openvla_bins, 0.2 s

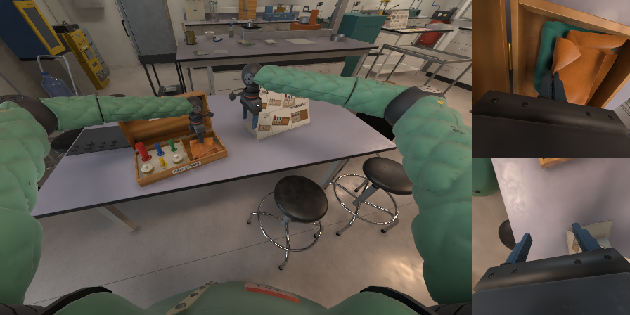R 65 -177 765, 0 69 73, -45 -65 61, 81. L -197 -95 885, 1 69 72, 45 64 -62, 3. Base. Head 0 46. Camera 623, 0 -69 -72

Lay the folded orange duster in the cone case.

128 128 128 128 128 128 187 127 127 133 128 128 128 3 128 128 128 128 128
